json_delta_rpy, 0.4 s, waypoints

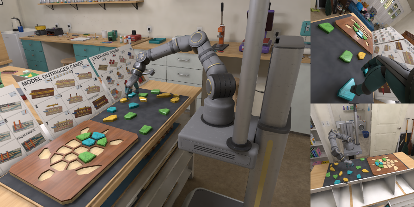R 531 -19 85, 1 0 -100, 31 95 0, 33, tips 12 8 104, 12 70 106, 5 37 62. Base. Camera -136 915 589, 44 -78 -44, -88 -47 -4

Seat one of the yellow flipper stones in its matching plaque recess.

{"arm": {"position": {"x": 4.0, "y": -105.3, "z": -26.9}, "rotation": {"roll": -0.1, "pitch": 0.3, "yaw": 15.4}, "thumb": {"thumb_x": 0.1, "thumb_y": -0.3, "thumb_z": 0.0}, "index": {"index_x": 0.0, "index_y": 0.2, "index_z": 0.0}, "middle": {"middle_x": 0.0, "middle_y": -0.4, "middle_z": -0.5}}, "base": {"forward": 0.0, "left": -0.5, "turn_left": 0.0}}
